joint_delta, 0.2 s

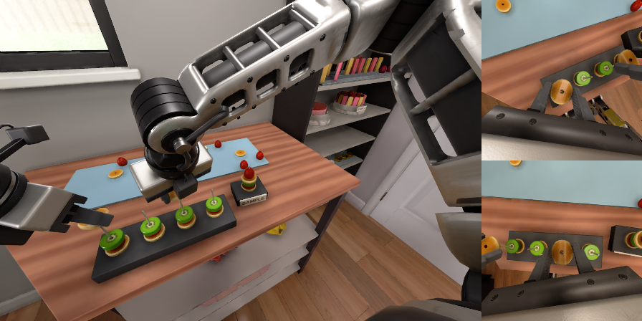R joints 128 16 -111 119 -87 61 82, 387 11 135, 41 14 -90, 34 -94 1, 41. L joints 131 59 -118 135 -87 62 43, 377 158 134, 36 -23 -91, -53 -85 0, 40. Torso joints 320. Base. Camera 122 -31 388, 75 -28 -59, -35 -94 0

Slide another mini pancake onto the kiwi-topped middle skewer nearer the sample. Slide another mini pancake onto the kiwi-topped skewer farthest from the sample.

R491496495501490494509499 L491502495506485494507499 B500500500
